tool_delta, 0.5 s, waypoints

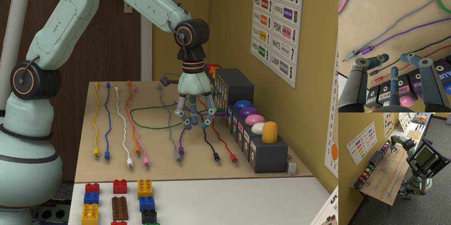R 81 489 1492, 7 100 1, 82 -6 56, 31, tips 0 -23 147, 21 12 147, -20 12 147. Base. Camera 1292, 0 29 96, 100 -1 0

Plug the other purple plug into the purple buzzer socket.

R461451505512503548501i500500500m500501500
